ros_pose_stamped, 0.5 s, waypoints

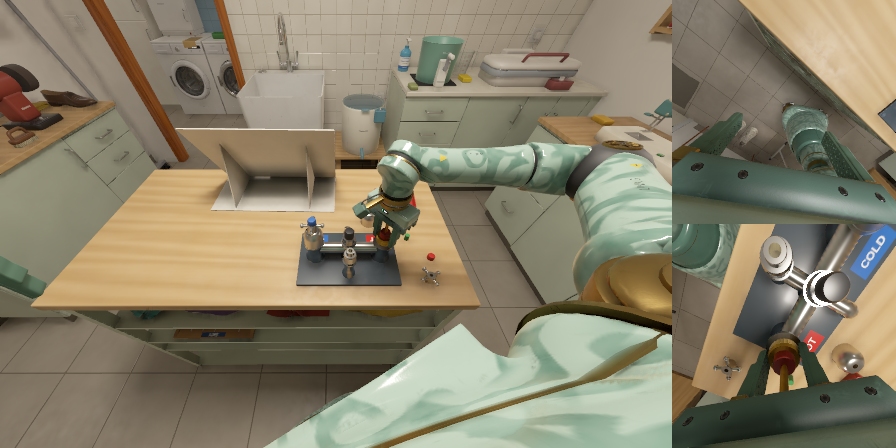R 390 -305 94, 0 0 -100, 97 25 0, 40. L 413 303 281, 0 0 -100, 0 -100 0, 110. Base. Head -27 48. Camera 130 -36 538, 59 -30 -75, -45 -89 0
right_pose: {position: {x: 0.3899, y: -0.3053, z: 0.0937}, orientation: {x: -0.613, y: -0.790, z: 0.001, w: 0.001}}
right_gripper: {position: 0.0399}
left_pose: {position: {x: 0.4131, y: 0.3028, z: 0.2809}, orientation: {x: 1.000, y: 0.000, z: -0.001, w: 0.000}}
left_gripper: {position: 0.1100}
base: {forward: 0.0000, left: 0.0000, turn_left: 0.000}
head: {pan: -0.470, tilt: 0.842}

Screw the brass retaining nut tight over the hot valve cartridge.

right_pose: {position: {x: 0.3913, y: -0.3057, z: 0.0937}, orientation: {x: -0.869, y: -0.494, z: -0.004, w: 0.000}}
right_gripper: {position: 0.0549}
left_pose: {position: {x: 0.4132, y: 0.3029, z: 0.2808}, orientation: {x: 1.000, y: 0.000, z: -0.001, w: 0.000}}
base: {forward: 0.0000, left: 0.0001, turn_left: 0.000}
